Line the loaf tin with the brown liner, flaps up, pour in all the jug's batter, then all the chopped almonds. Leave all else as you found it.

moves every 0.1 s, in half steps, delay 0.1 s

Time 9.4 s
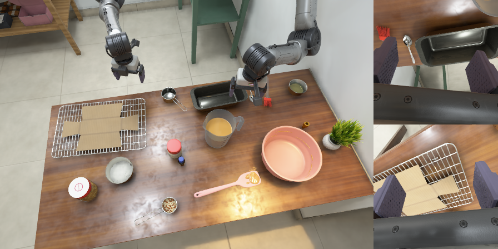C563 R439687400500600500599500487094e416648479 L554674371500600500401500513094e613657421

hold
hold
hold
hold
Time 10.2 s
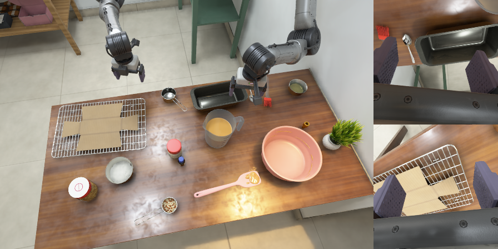C563 R440688401500600500599500487094e416648479 L555674372500600500401500513094e613657421

R487512486493494510460
R476524476488490516460
R465532465482484523500
R456540454474476531500
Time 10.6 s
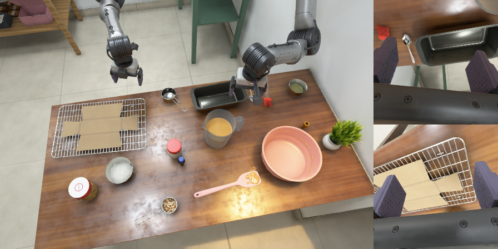C563 R434693395487599489599512496080e416648478 L555674372500600500401500513094e613657421

R449542448470470537460
R448540446470466537460
R451536447470462537461
R453530448472460536500
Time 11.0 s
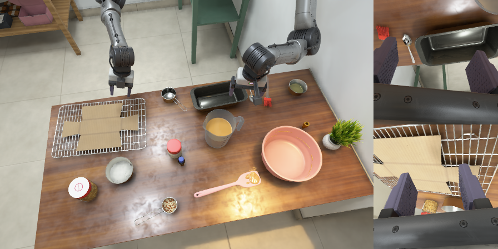C563 R425700385470589467593536512049e416649478 L555674372500600500401500513094e613657421

R455526452474458535500
R458522453475456533500
R459520457477454532500
R463516460479452531500
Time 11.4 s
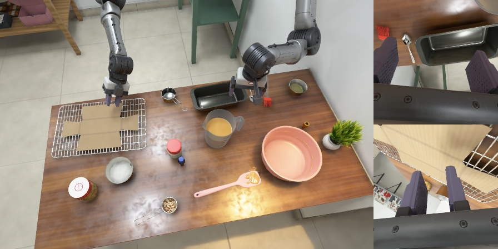C563 R416705375465574442574560530028e416649479 L555674372500600500401500513094e613657421

R466512462481450530500
R468508466484450529500
R468506468486448528500
R472502471490446526500
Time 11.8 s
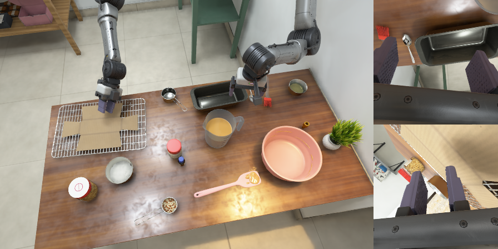C563 R409707368475559423546577544028e415647478 L555674372500600500401500513094e613657421

R476500476494446527500
R478498479498446525500
R479498483499448522500
R482498488502454519500
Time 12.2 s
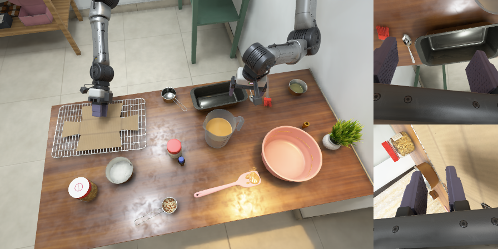C563 R404707363497554416512584553028e412638471 L555674372500600500401500513094e613657421

R489504494506462515500
R493510499507474510500
R498516501505484507500
R501514502
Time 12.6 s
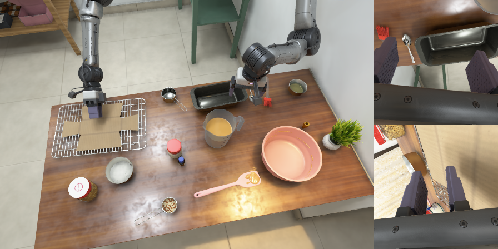C563 R402709362509557418494582557028e411632463 L555674372500600500401500513094e613657421

hold
hold
hold
R500502500
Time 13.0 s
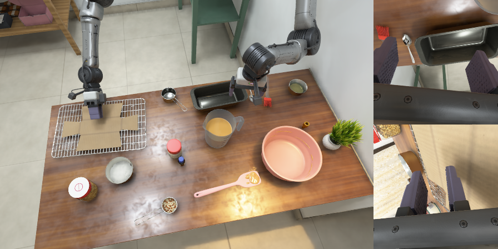C563 R402710362510558419493582557028e412633463 L555674372500600500401500513094e613657421

R500508500
R500510500
R503512501
R501510502
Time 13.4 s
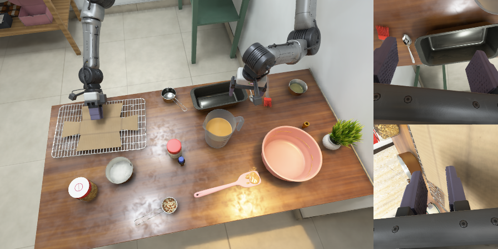C563 R403712363510558419493582557028e413634462 L555674372500600500401500513094e613657421

R500512500
R500510500
R502510499
R500510500
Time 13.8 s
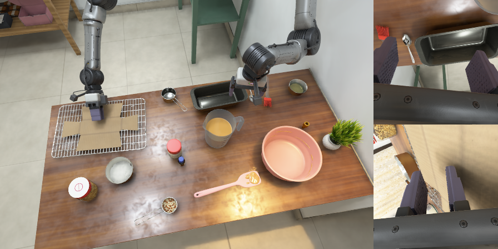C563 R403714363510558419493582557028e414636462 L555674372500600500401500513094e613657421

R498512501
R498512501
R500500500
hold
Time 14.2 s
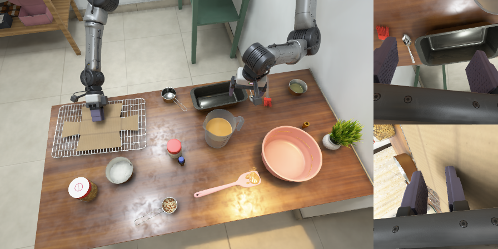C563 R403714362510557419493582557028e415637461 L555674372500600500401500513094e613657421

hold
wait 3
R501502502
R501504502
R500504511
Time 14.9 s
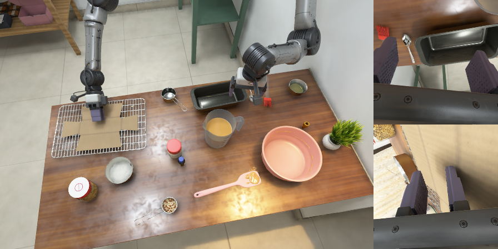C563 R403715362509557419493582557028e415637462 L555674372500600500401500513094e613657421

R498504521
R496506537
R495506548
R495506553
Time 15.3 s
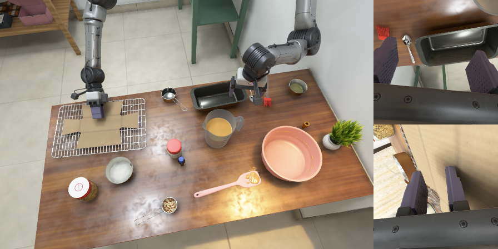C563 R402714368509557418493582557027e412636468 L555674372500600500401500513094e613657421

R495504553
R495504548
R496504541
R498504525
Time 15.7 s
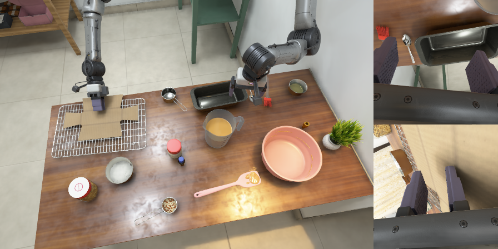C563 R401714378509557419493582557027e408636477 L555674372500600500401500513094e613657421

hold
hold
hold
R501494513500500500500
R500484524496500500500
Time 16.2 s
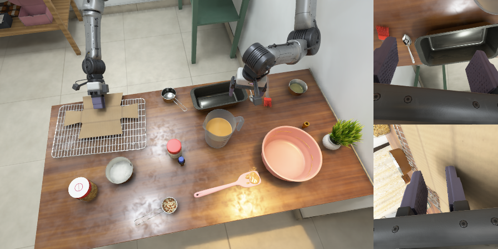C563 R401714378509557419493582557028e407636479 L555674372500600500401500513094e613657421

R495484544488498499500
R491492559481498497500
R490498572477498497500
R491498578474500496500
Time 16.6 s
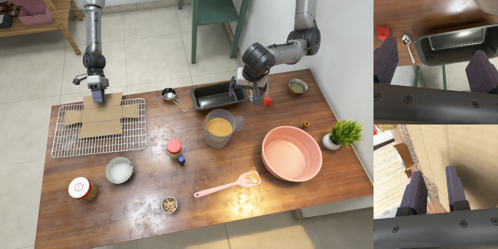C563 R400712388511549414494587549028e407640494 L555674372500600500401500513094e613657421

R490502577472500497500
R490510568474500496500
R494526542479500498500
R499536512487500499500
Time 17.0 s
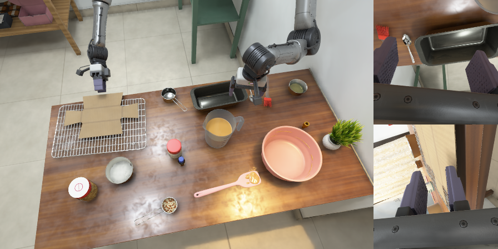C563 R398713403512533406496594533028e412647507 L555674372500600500401500513094e613657421

R503526481
R505510467
R503500466
R502500475500500500486
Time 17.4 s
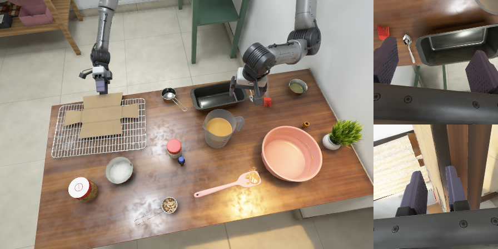C563 R398718399512529405496596529028e415652501 L555674372500600500401500513094e613657421

R501496488
R500492496
R498488501
R500488500
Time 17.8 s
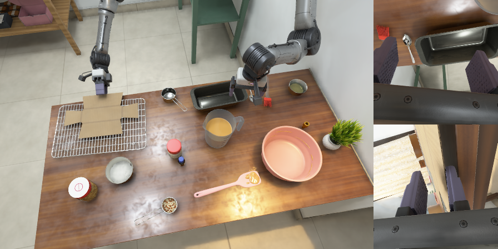C563 R399717397512529405496596529022e415651500 L555674372500600500401500513094e613657421

R500492500
hold
hold
R500500500500500500486
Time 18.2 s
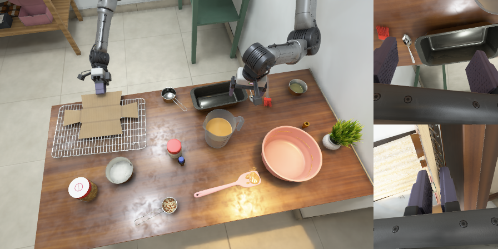C563 R398715397512529405496596529014e414651501 L555674372500600500401500513094e613657421

hold
hold
hold
hold
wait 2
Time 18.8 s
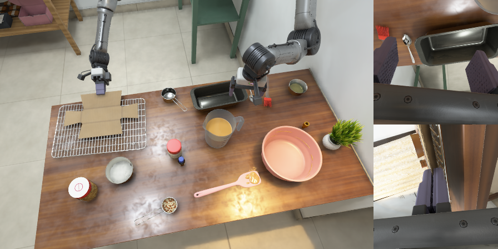C563 R398715397512529405496596529000e414651501 L555674372500600500401500513094e613657421

hold
R502494499495500498500
R502486499490500498500
R504474500481500497500e506506508
R510460502474500496500
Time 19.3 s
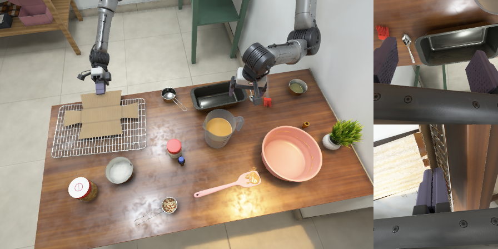C563 R399712397513522403497598522000e415652502 L555674372500600500401500513094e613657421

R538448507472500497500
R569446513477500497500
R596460519484500498500
R607476521491500500500
